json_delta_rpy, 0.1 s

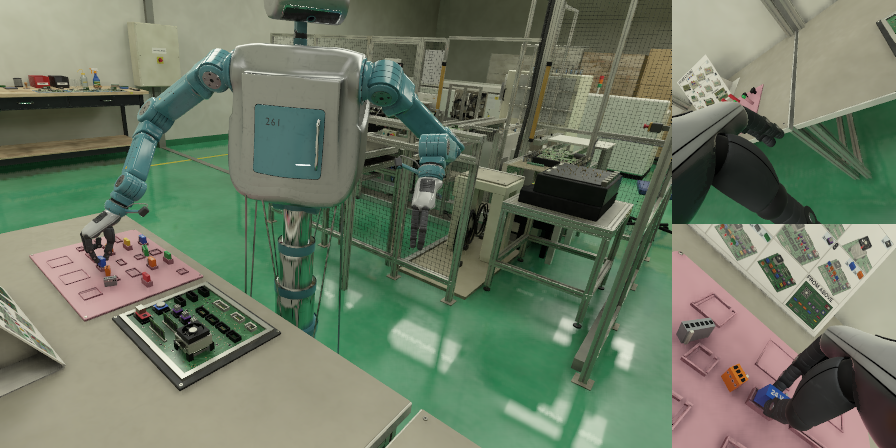R 290 -504 37, 4 -2 -100, 84 -54 5, 1, tips 15 34 124, 17 57 126, 6 44 66. L 257 376 229, 0 0 -100, -100 0 0, 96, tips 15 12 123, 21 -106 124, 4 -106 125. Base. Camera 1206 347 622, -91 -16 -38, -20 98 6

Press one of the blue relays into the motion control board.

{"right": {"position": {"x": 2.6, "y": 6.5, "z": 10.4}, "grip": 0.00}}
